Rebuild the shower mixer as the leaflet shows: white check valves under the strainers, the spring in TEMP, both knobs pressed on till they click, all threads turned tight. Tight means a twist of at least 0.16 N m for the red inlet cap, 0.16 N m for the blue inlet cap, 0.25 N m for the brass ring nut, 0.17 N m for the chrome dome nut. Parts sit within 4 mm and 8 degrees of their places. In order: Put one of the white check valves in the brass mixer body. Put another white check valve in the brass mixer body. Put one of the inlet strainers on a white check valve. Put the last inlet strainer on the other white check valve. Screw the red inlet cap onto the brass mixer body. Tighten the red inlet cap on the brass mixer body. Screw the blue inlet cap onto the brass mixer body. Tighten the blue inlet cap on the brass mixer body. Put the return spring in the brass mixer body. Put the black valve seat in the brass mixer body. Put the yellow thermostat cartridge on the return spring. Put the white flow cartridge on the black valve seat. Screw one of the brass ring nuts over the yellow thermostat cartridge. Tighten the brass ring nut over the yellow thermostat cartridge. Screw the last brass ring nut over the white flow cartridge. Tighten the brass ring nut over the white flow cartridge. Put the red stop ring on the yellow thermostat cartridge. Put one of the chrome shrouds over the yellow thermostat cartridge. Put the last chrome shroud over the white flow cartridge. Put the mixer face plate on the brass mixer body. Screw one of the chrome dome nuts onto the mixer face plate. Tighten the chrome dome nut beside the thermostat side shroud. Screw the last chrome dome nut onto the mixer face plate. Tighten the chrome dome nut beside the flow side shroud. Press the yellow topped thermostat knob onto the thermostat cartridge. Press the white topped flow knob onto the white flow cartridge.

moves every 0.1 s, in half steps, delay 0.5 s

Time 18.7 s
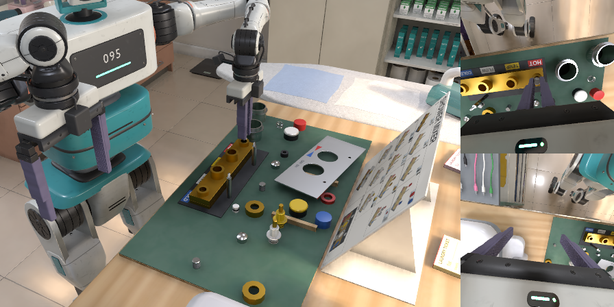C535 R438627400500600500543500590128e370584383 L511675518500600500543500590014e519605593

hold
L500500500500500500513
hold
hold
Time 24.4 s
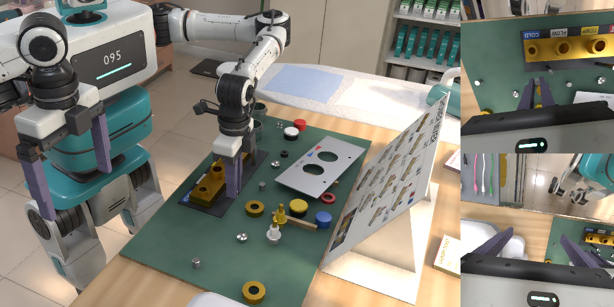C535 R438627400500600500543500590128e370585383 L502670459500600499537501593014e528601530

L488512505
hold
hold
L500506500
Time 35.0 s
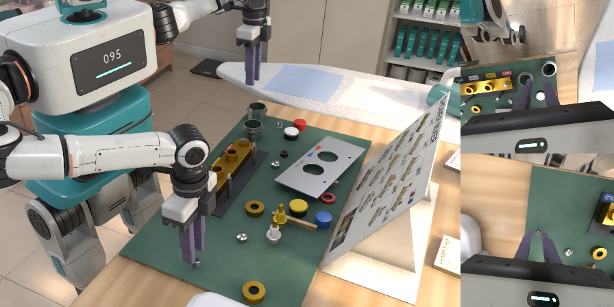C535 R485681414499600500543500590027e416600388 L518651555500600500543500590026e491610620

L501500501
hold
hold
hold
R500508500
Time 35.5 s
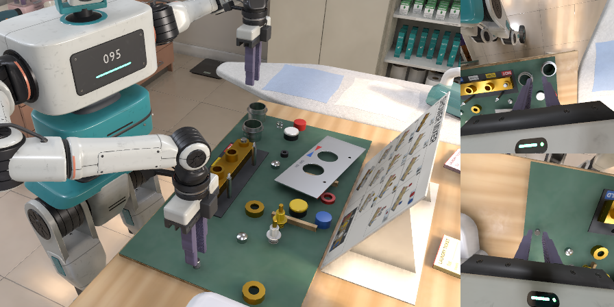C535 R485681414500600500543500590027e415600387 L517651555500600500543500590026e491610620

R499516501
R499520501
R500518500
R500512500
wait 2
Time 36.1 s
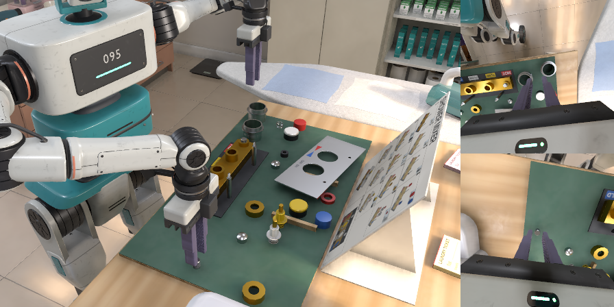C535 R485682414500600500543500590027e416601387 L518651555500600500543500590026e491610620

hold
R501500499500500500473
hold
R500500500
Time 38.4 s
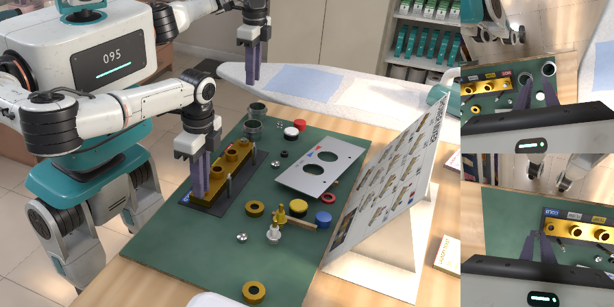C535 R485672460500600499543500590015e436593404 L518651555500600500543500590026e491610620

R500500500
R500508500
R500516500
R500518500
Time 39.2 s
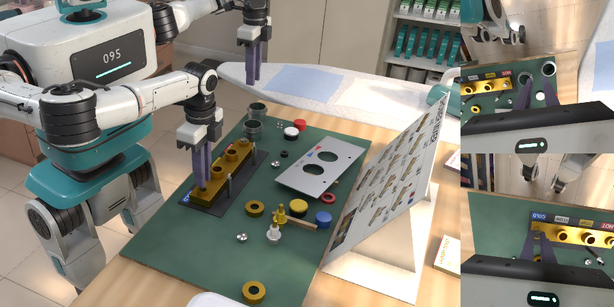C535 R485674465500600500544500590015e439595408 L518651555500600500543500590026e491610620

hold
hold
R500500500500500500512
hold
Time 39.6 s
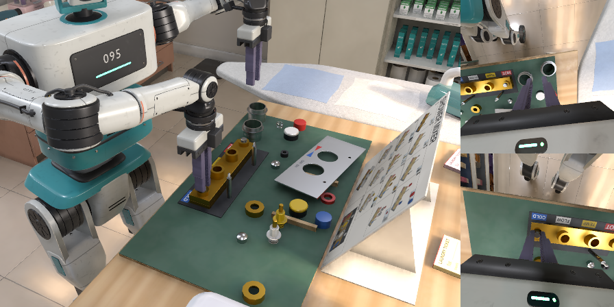C535 R485678465500600500544500590015e440596408 L518651555500600500543500590026e491610620

hold
hold
hold
hold
hold
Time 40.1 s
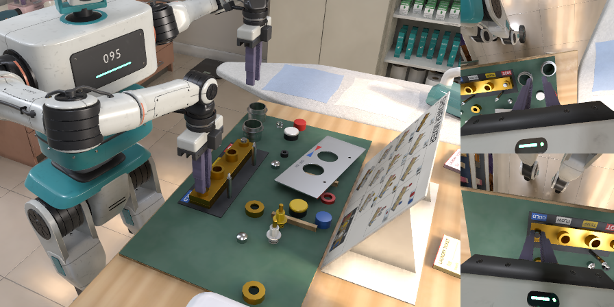C535 R485678465500600500544500590015e440597408 L518651555500600500543500590026e491610620

hold
R488478484 L523514499500486500523
R474456463 L547530499500474500500
R460446440 L565542496500468500500
R446446420500500500500 L579552495500468500500
R438448413 L582560495500468500500
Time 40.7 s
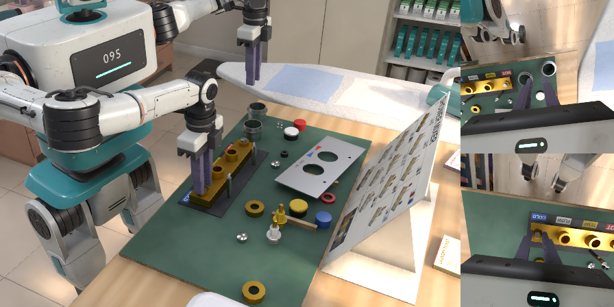C535 R485678465500600500544500590027e440597408 L518651555500600500543500590026e491610620

R435452410e403476443 L581564497500468497500
R435454410 L581566497500468497500
R435458407 L578566497500468497500
R434464406 L564558498500468497500
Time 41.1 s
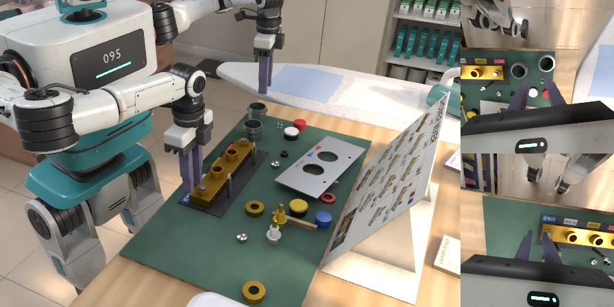C535 R477667453501600500544500590027e427591397 L531660554499600500523500597049e495608617

R434470406 L548544497500470497500
R441476418e407502484 L525524499500482497500
R454484435 L508508500
R474492463
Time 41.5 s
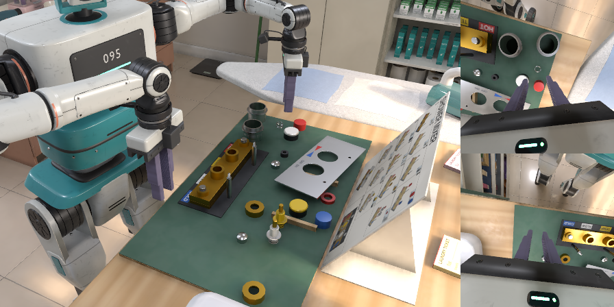C535 R463657433501600500544499590027e405588385 L548674553499600500498500600049e502607612

R492498488
hold
hold
L500512500
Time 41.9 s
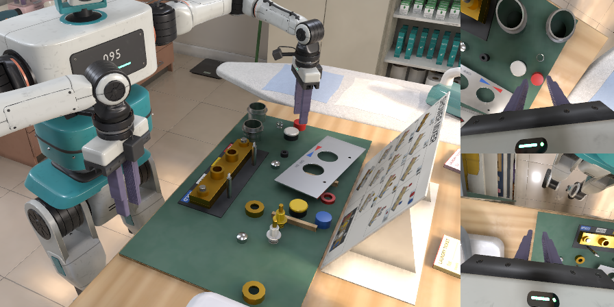C535 R451651416501600500544499590027e384589381 L555680553500600500484500599049e506608609

L500522500
L500522500
L500518500
L500518500
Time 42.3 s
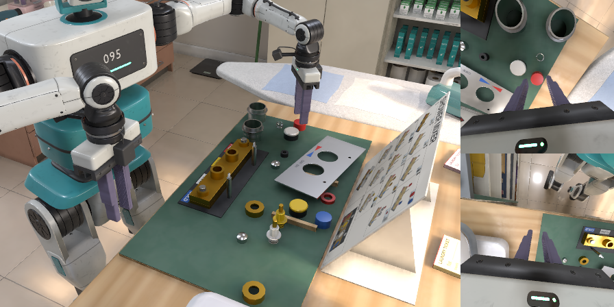C535 R450651414500600500544500590027e382590381 L555680553500600500485500599049e505608609

L500520500
L500514500
hold
hold
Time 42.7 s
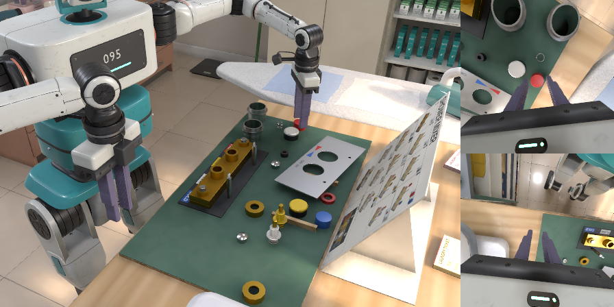C535 R450651414500600500544500590027e383589381 L555685553500600500485500599049e506608609

L500500500500498500460
L500500500500498500460
L500500500500500500460
hold
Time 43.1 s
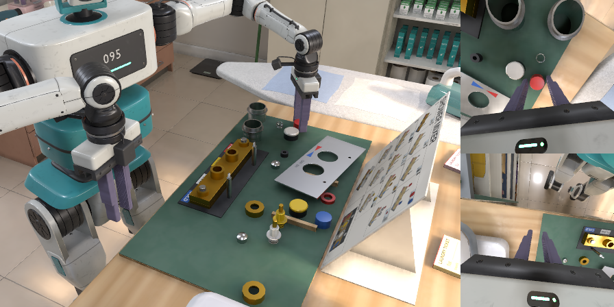C535 R450651414500600500544500590027e383589381 L555688553500600500485500599049e506608609

L500500500500500500460
L500500500500500500490
L500500500500500500490
L500500500500500500490
hold
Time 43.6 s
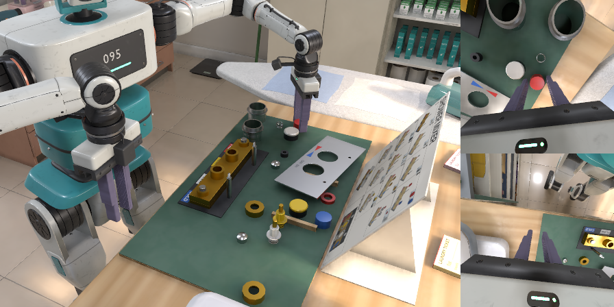C535 R450651414500600500544500590027e383589381 L555687553500600500484500599037e506608609

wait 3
L499470499
L494444495500498500500
L466444475501480501500
L436458451500460503500
L421468438500452500500
L415474433499450501500
L412484430499450501500
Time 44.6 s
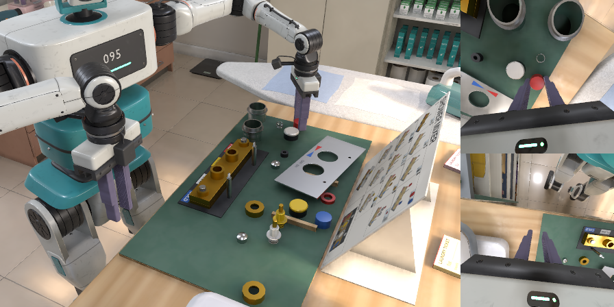C535 R450651414500600500544500590027e383589381 L555683553501600500484500599037e505608609

Re500502500 L411494429499452501500e529490470
L410500430499452501500
L412500430499450501500
L424508441499450504500
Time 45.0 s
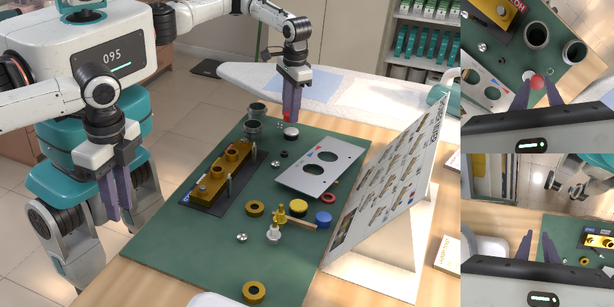C535 R450651414500600500544500590027e383589381 L541674542501600500456500590037e507607608

R500500500 L442512454497454503500
L467508474499472501500
L490502494500490500500
L500500500
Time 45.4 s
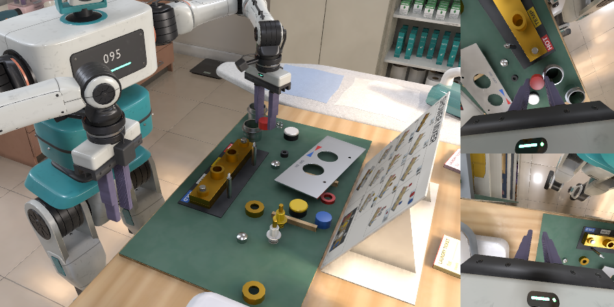C535 R450651414500600500544500590027e383590381 L521673527501600500426501568037e515605599

hold
L500502500
L500508500
L500514500
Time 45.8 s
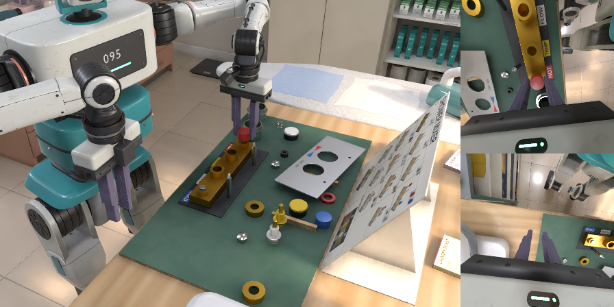C535 R450651414500600500544500590027e383590381 L511674518500600500411500546037e519605593

L500518500499500501500
L500518500
L501510501
hold
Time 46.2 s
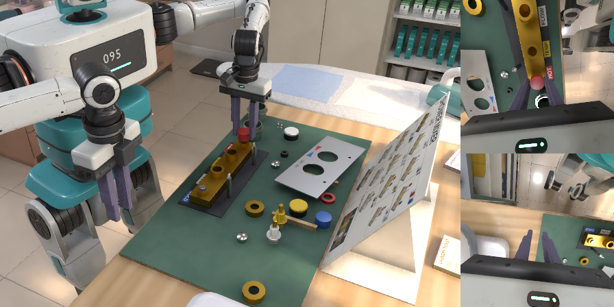C535 R450651414500600500544500590027e383590381 L511675519500600500411500545037e519605593

hold
L500502500500548500500
L501502499500598500500e501496496
L501502499500616500500
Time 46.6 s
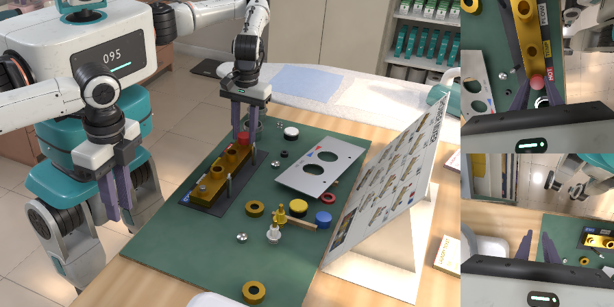C535 R450651414500600500544500590027e383590381 L511678519500600500411500545037e519606593

L501502499500616500500
L500502500500616500500
L500502500500616500500e500494497
L500502500500616500500
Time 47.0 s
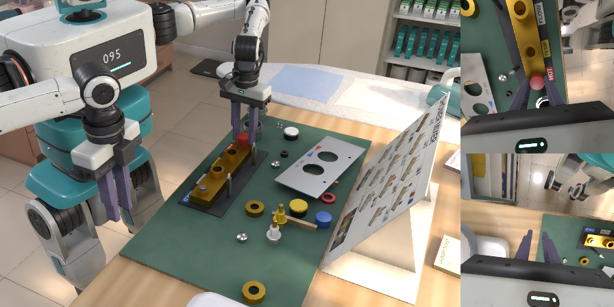C535 R450651414500600500544500590027e383590381 L511678518500600500425500566037e519606593

L500502500500616500500
L500502500500616500500
L500502500500616500500
L500502500500616500500
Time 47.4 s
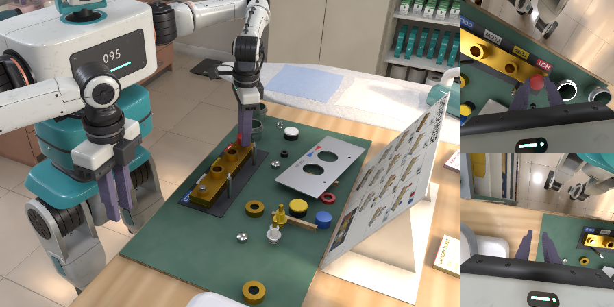C535 R450651414500600500544500590027e383590381 L511678518499600500503500600037e519605593

L500502500500616500500e500494497
L500502500500616500500
L500502500500616500500
L500502500500616500500
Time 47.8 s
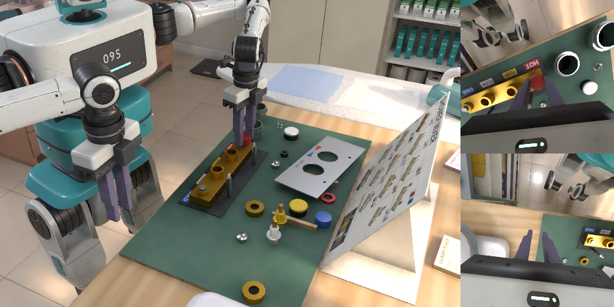C535 R449651414500600500544500590027e383590381 L511678518500600500579500561037e520606592

L500502500500616500500
L501502501500616500500e497494503
L501502501500616500500
L501502501500616500500
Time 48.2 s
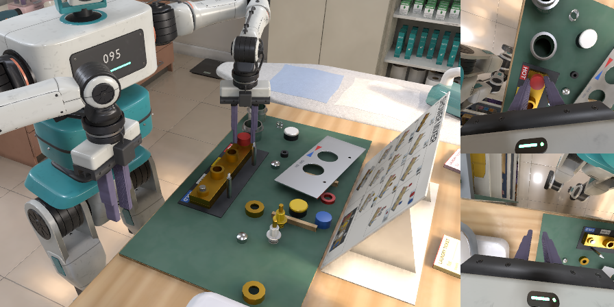C535 R449651414500600500544500590027e383590381 L511678518500600501599500489037e520605592

L501502501500616500500
L501502501500616500500
L501502501500616500500
L503502500500616500500e499496501
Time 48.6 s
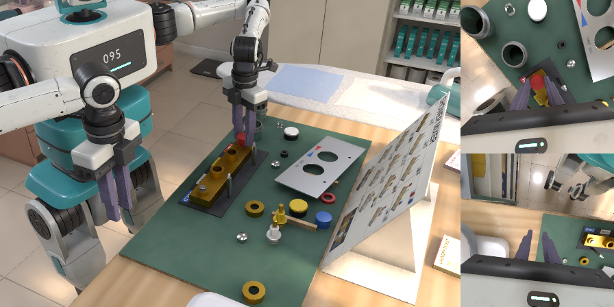C535 R449651414500600500544500590027e383590381 L511678518500600500545500411037e519605593

L503502500500616500500
L501502499500616500500
L501502499500608500500
L501502499500566500500
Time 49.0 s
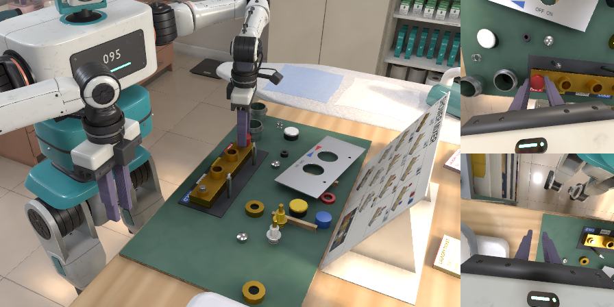C535 R449651414500600500544500590027e383590381 L511678518500600500459500409037e519606593

L501502499500524500500
hold
hold
L500500500500500500500
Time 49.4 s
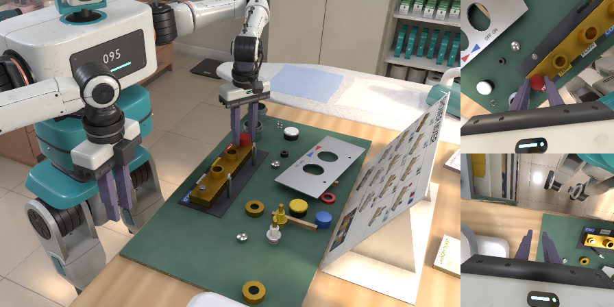C535 R450651414500600500544500590027e383590381 L511679519500600500404500473037e519605593

hold
hold
hold
L500500500500500500510
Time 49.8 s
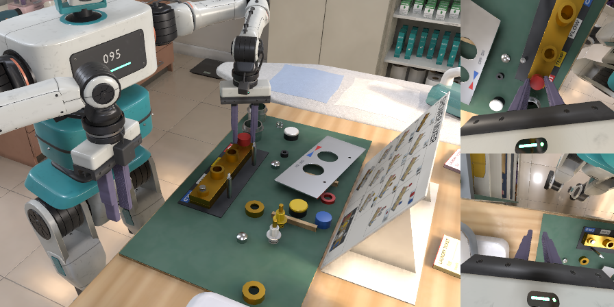C535 R450651414500600500544500590027e383590381 L511679519500600500400500493037e519606593

L500500500500500500508
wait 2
L500500500500496500500
L501500499500460500500
L501502499500414500500
L500502500500392500500
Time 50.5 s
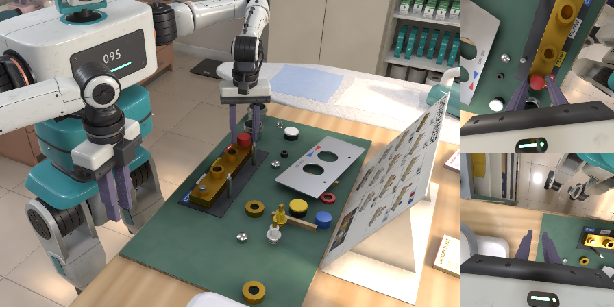C535 R450651414500600500544500590027e383590381 L511679519500600500400500493045e519606593

L500500500500388500500
L500498500500388500500e500496497
L501500499500388500500
L500500497500388500500
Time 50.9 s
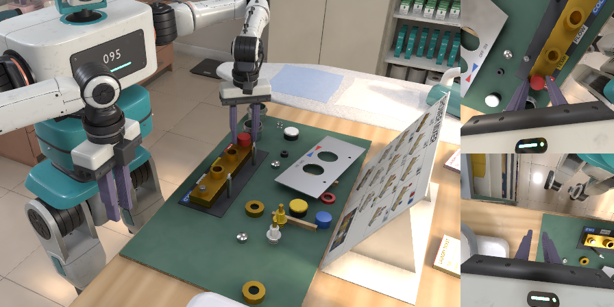C535 R450651414500600500544500590027e383590381 L511679518500600500408500462045e519606593

L500500500500388500500
L500500500500388500500
Re501500501 L500500500500386500500e501496499
L500500500500386500500
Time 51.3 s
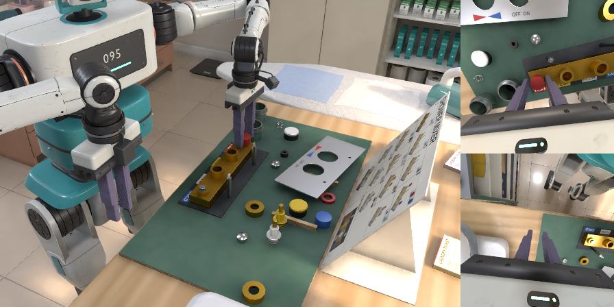C535 R450651414500600500544500590027e383589381 L511679518500600500468500405045e519606593

L500500500500388500500
L499500501501388501500
L500500500500388500500
L500500500500388500500e499496499
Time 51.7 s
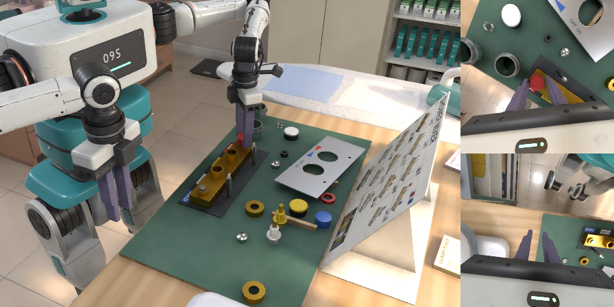C535 R450651414500600500544500590027e383590381 L511679518500600500551500414045e519606593

L500500500500388500500
L500498500500388500500
L500500500500388500500
L500500500500386500500
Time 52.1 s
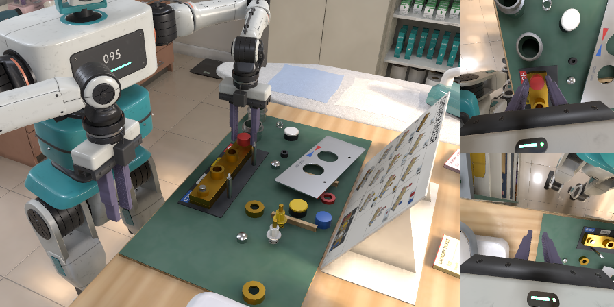C535 R450651414500600500544500590027e383590381 L511679518500600500598500482045e519607593

Re500502500 L500500500500386500500e500496500
L500500500499388501500
L500500500499392501500
L500500500500426500500
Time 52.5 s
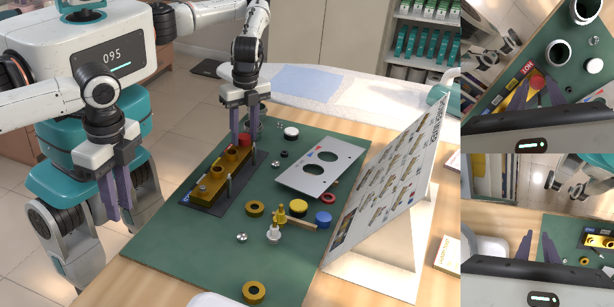C535 R450651414500600500544500590027e383589381 L511678518500600500578500562045e519607593

L500500500500470500500
hold
hold
L500500500500502500460
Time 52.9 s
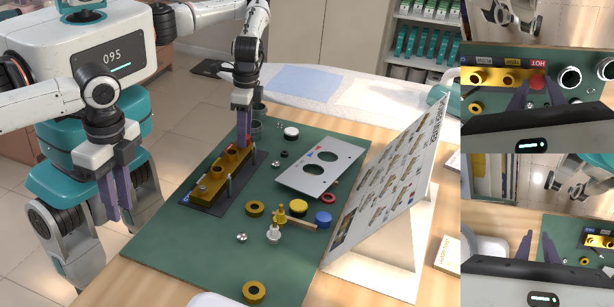C535 R449651414500600500544500590027e383590381 L511679518500600500505500600045e519606593

L499500499500502500460
L499500499500500500460
L500500500
L501500499500500500490
L501500499500500500490
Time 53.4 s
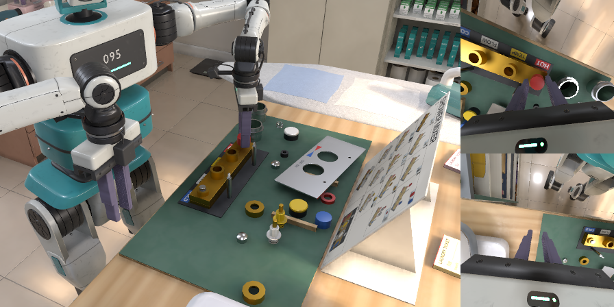C535 R450651414500600500544500590027e383590381 L511679518500600500491500600045e519607593

L501500499500504500490
L500500500500538500500
L500500500500584500500
L500500500500608500500e499494499
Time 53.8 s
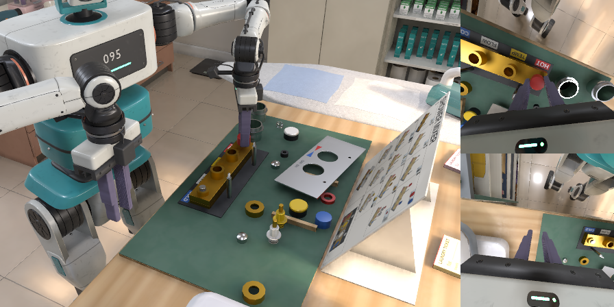C535 R450651414500600500544500590027e383590381 L511679518500600500492500600037e519607593

L500500500500612500500
L500500500500612500500
L500500500500612500500
L500500500500614500500
Re501500501 L500500500500614500500e500494500
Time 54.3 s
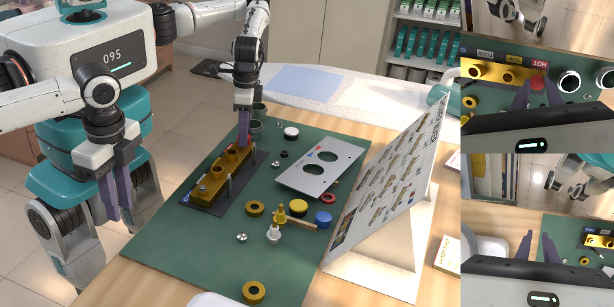C535 R450651414500600500544500590027e383590381 L511679518500600500533500594037e519606593

L500500500500612500500
L500500500500612500500
L500500500500614500500
L500500500500614500500
